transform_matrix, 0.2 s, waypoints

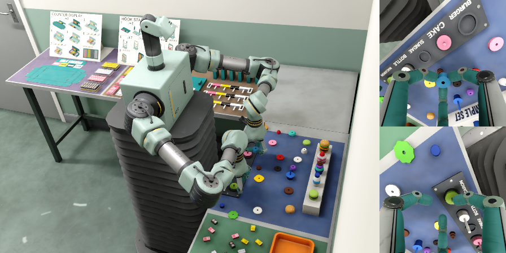R 360 -104 44, 0 0 -100, -50 87 0, 43, tips 0 -30 133, 26 15 133, -26 15 133. L 388 75 79, 0 0 -100, 11 99 0, 22, tips 0 19 132, 15 -9 132, -17 -9 132. Base. Camera 732 -1162 1262, -36 69 -62, 92 37 -11
right matrix: -0.867 -0.499 -0.001 0.360 -0.499 0.867 -0.004 -0.104 0.003 -0.003 -1.000 0.044; gripper: 0.043; thumb: 0.000 -0.030 0.133; index: 0.026 0.015 0.133; middle: -0.026 0.015 0.133
left matrix: -0.994 0.105 0.003 0.388 0.105 0.994 0.002 0.075 -0.003 0.003 -1.000 0.079; gripper: 0.022; thumb: 0.000 0.019 0.132; index: 0.015 -0.009 0.132; middle: -0.017 -0.009 0.132
base: 0.000 0.000 0.000

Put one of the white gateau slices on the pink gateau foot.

right matrix: -0.869 -0.495 0.002 0.438 -0.495 0.869 -0.002 -0.160 -0.001 -0.003 -1.000 0.043; thumb: 0.000 -0.029 0.133; middle: -0.026 0.014 0.133
left matrix: -0.911 0.412 -0.005 0.350 0.412 0.911 0.002 0.000 0.005 0.000 -1.000 0.087; gripper: 0.007; thumb: 0.000 0.008 0.124; index: 0.000 0.000 0.119; middle: -0.001 0.000 0.119
